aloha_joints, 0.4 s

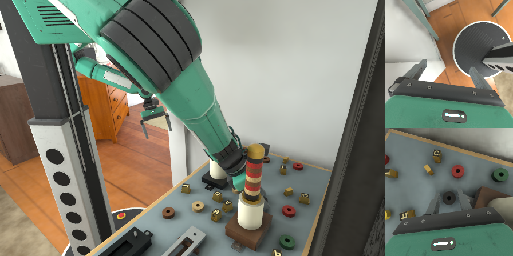R joints 60 31 -121 84 8 -47 -69, 583 -209 797, 59 -2 -80, -1 -100 1, 44. L joints -49 4 8 113 34 -51 97, 166 264 777, 29 -28 -92, -88 -46 -14, 110. Torso joints 861. Base. Camera 451 -747 1254, -11 91 -40, 99 10 -3
[-0.859, 0.076, 0.142, 1.970, 0.585, -0.893, 1.691, 1.00, 1.041, 0.548, -2.105, 1.464, 0.139, -0.823, -1.210, 0.40, 0.861, 0.000, 0.000, 0.000]

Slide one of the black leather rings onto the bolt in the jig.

[-0.858, 0.076, 0.142, 1.970, 0.584, -0.894, 1.692, 1.00, 1.047, 0.546, -2.108, 1.459, 0.168, -0.807, -1.225, 0.00, 0.861, 0.000, 0.000, 0.001]
